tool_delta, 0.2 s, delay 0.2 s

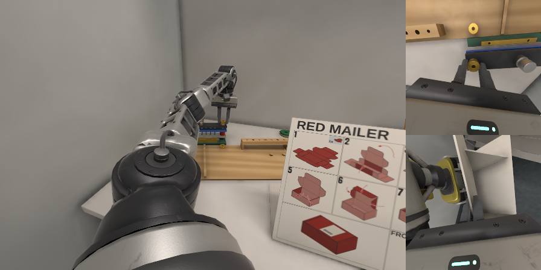R 225 231 -140, -54 81 20, 83 49 25, 3. L 97 287 664, 0 100 0, -96 0 29, 27. Base. Head 74 29. Camera 405, 0 48 88, 100 0 0

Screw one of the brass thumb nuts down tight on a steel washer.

R500499499501500500497 L501500501500500502510 B500500500
